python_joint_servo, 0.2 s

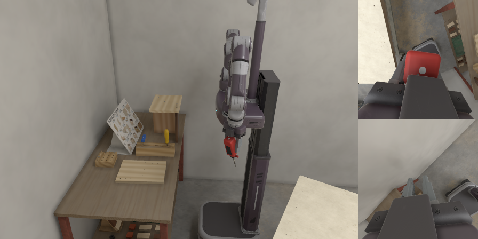R joints 95 4 54 92 -33 1 65, 17 -618 1131, -6 -46 -89, -80 55 -24, 22. L joints 85 2 25 121 1 32 -35, 87 469 1189, 1 1 -100, 77 -64 0, 46. Torso joints 915. Base. Camera 244 1613 1908, 7 -89 -45, -100 -8 0
right.servo_j([1.662, 0.079, 0.949, 1.609, -0.567, 0.026, 1.132])
right.gripper.move(0.022)
left.servo_j([1.477, 0.032, 0.431, 2.120, 0.009, 0.550, -0.605])
left.gripper.move(0.046)
torso.move(0.915)
base.move(0.000, 0.000, 0.000)

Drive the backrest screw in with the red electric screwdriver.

right.servo_j([1.616, -0.148, 1.486, 1.227, -0.585, 0.007, 1.148])
right.gripper.move(0.046)
left.servo_j([1.477, 0.030, 0.431, 2.119, 0.010, 0.551, -0.605])
left.gripper.move(0.036)
